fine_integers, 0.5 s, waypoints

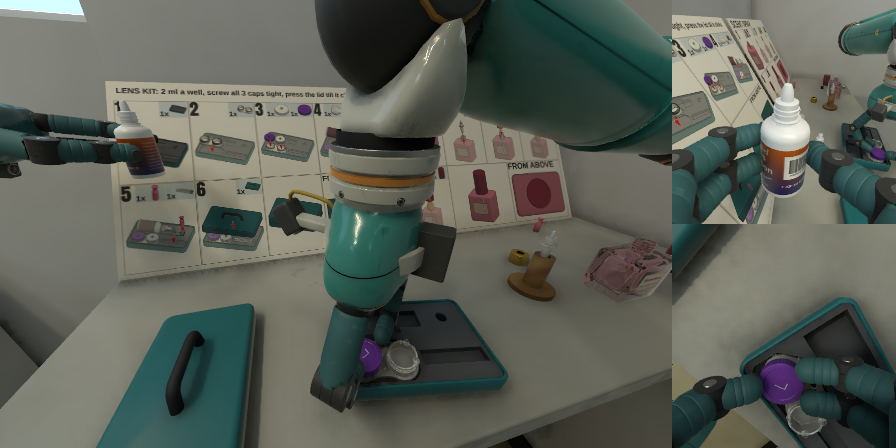R 314 -78 29, 0 1 -100, 75 -66 -1, 21, tips 0 -22 131, 12 15 131, -12 17 130. L 501 131 184, 6 -98 -18, -100 -6 -1, 26, tips 0 22 145, 12 -21 146, -12 -21 146. Base. Head -14 26. Camera 194 -23 218, 87 -22 -44, -25 -97 0
31389,-7774,2852,-28539,-12901,-92,2126,0,-2207,13116,1151,1525,13061,-1152,1732,12996,50083,13090,18394,13909,-13173,11626,2563,0,2177,14505,1152,-2102,14628,-1152,-2090,14631,0,0,0,-2487,4503

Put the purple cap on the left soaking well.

31387,-7801,2766,-28545,-12909,-89,2997,0,-2751,13088,1152,2051,13103,-1152,2261,13041,50088,13084,18386,13910,-13172,11625,1118,0,945,14057,1151,-1193,14330,-1152,-1023,14270,3,1,0,-2490,4485
